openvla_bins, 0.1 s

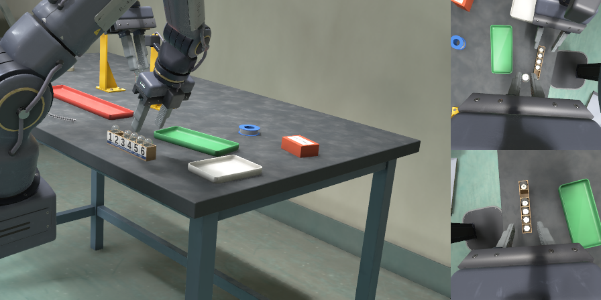R -157 -55 1345, -39 72 58, 72 -15 67, 48. L -187 -185 1420, 22 98 5, -65 18 -74, 19. Camera 433, 7 -95 -30

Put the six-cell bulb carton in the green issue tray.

127 134 131 128 129 128 105 128 128 128 128 128 128 36
